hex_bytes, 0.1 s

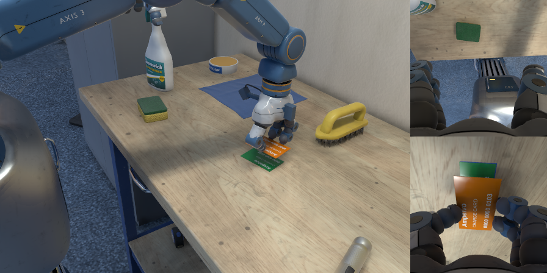R 143 438 698, -1 100 -2, 72 2 69, 40, tips 0 -32 108, 15 30 110, -15 30 110. L -142 200 882, 0 100 0, 52 0 -85, 115, tips 0 72 116, 15 -71 117, -15 -71 117. Camera 493, 0 52 85, 100 0 0

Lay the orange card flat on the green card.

817800836800800800C7B800800800800800800800800800800800800800800800000800800800800800800800800800
